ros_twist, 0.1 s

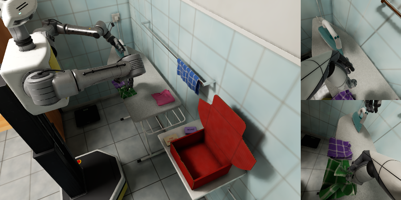R 507 214 73, -8 -16 -98, 45 87 -18, 0, tips 17 42 135, 27 55 136, 6 54 136, -11 51 131. L 571 483 232, 35 -71 -61, -35 -70 62, 26, tips 15 -30 134, 25 -71 136, 7 -72 135, -11 -72 131. Base. Camera 283 -881 999, 24 67 -70, 92 -39 -6

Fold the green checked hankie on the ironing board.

right_twist: {linear: {x: -0.026, y: 0.003, z: 0.007}, angular: {x: 0.01, y: -0.01, z: -0.43}}
right_gripper: {position: 0.000}
right_thumb: {thumb_x: 0.000, thumb_y: 0.000, thumb_z: 0.000}
right_index: {index_x: 0.000, index_y: 0.000, index_z: 0.000}
right_middle: {middle_x: 0.000, middle_y: 0.000, middle_z: 0.000}
right_ring: {ring_x: 0.000, ring_y: 0.000, ring_z: 0.000}
left_twist: {linear: {x: 0.000, y: 0.000, z: 0.000}, angular: {x: 0.00, y: 0.00, z: 0.00}}
left_gripper: {position: 0.026}
left_thumb: {thumb_x: 0.000, thumb_y: 0.000, thumb_z: 0.000}
left_index: {index_x: 0.000, index_y: 0.000, index_z: 0.000}
left_middle: {middle_x: 0.000, middle_y: 0.000, middle_z: 0.000}
left_ring: {ring_x: 0.000, ring_y: 0.000, ring_z: 0.000}
cmd_vel: {linear: {x: 0.000, y: 0.000}, angular: {z: 0.00}}
